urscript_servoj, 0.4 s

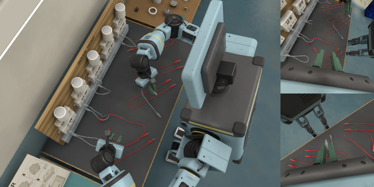R joints 98 19 -76 104 111 -94 -72, 336 1 222, -46 19 -87, 36 93 0, 11. L joints 133 83 -105 116 127 -72 -57, 399 311 292, 7 -63 -77, -100 -9 -2, 24. Torso joints 460. Base. Camera 219 489 1446, 13 -34 -93, -92 -39 1
servoj([1.7148, 0.3284, -1.3270, 1.8067, 1.9320, -1.6360, -1.2574]) # right
rq_move(229) # right
servoj([2.3144, 1.4545, -1.8301, 2.0170, 2.2181, -1.2521, -0.9864]) # left
rq_move(199) # left
set_torso([0.460])
set_base([0.000, 0.000, 0.0000])

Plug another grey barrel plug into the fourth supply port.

servoj([1.8407, 0.4294, -1.2095, 1.8463, 1.9866, -1.5121, -0.7645]) # right
rq_move(255) # right
servoj([2.3149, 1.4542, -1.8298, 2.0169, 2.2180, -1.2532, -0.9858]) # left
